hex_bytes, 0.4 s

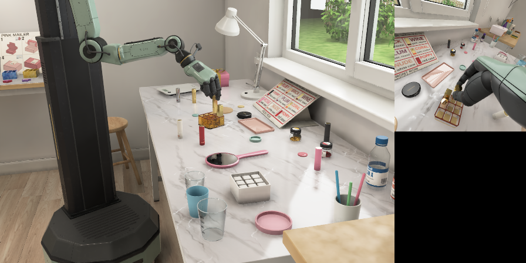R 57 419 1570, 30 93 21, 59 0 -81, 7, tips 21 37 148, 22 71 150, 8 54 76, -14 52 67. Base. Camera 553, -1 34 94, 100 3 0

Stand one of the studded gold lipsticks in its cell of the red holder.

7A68098FD800800800FFF800800800800800800800800800800800800800800800
